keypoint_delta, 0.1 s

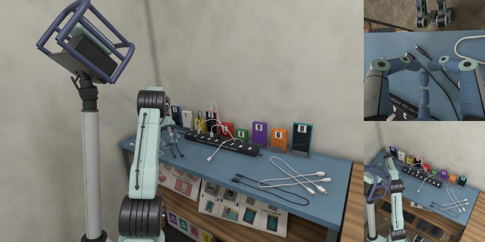R -105 477 959, 16 83 -53, -26 55 79, 15, tips 0 -15 133, 13 8 132, -13 8 133. Base. Camera 527, -4 34 94, 99 11 0

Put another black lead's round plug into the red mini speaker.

R502505497500498497498502504i500500500m500500500 B500500500
